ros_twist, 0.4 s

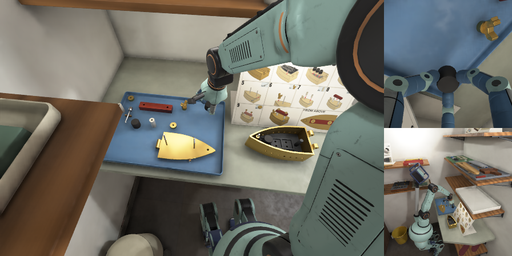R 457 87 84, 24 3 -97, 97 -8 24, 28, tips 0 -22 146, 19 11 146, -19 11 146. Base. Head -7 59. Camera 48 202 597, 51 -6 -86, -11 -99 0

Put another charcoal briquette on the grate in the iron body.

twist: {linear: {x: -0.138, y: -0.186, z: 0.075}, angular: {x: -0.06, y: -0.38, z: -0.11}}
gripper: {position: 0.013}
thumb: {thumb_x: 0.000, thumb_y: 0.000, thumb_z: 0.000}
index: {index_x: 0.000, index_y: 0.000, index_z: 0.000}
middle: {middle_x: 0.000, middle_y: 0.000, middle_z: 0.000}
cmd_vel: {linear: {x: 0.000, y: 0.000}, angular: {z: 0.000}}
head: {pan: 0.00, tilt: 0.00}
